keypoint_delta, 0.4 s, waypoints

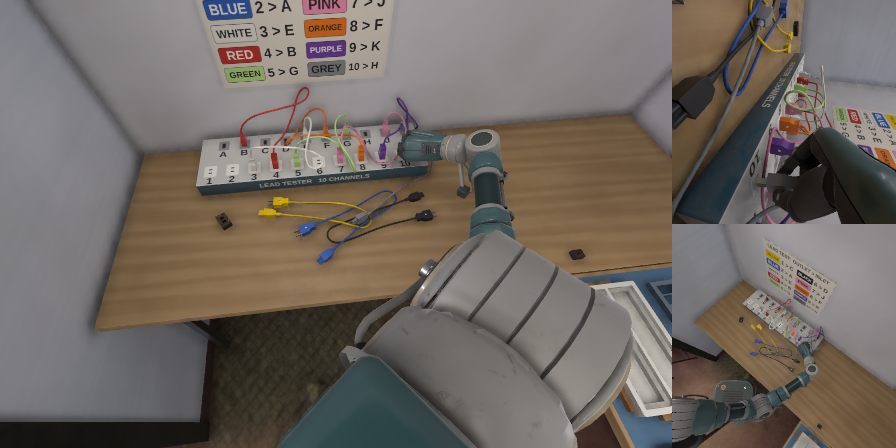R 190 613 640, -18 57 80, -98 -7 -17, 2, tips 11 34 124, 16 58 126, 7 45 63, -10 43 56, -22 42 50. Base. Head -45 57. Camera 692, 0 84 54, 100 0 0

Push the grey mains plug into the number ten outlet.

R501498499495498501504499502t508529488i506471486m500500500r500499500l501500500 B501500500
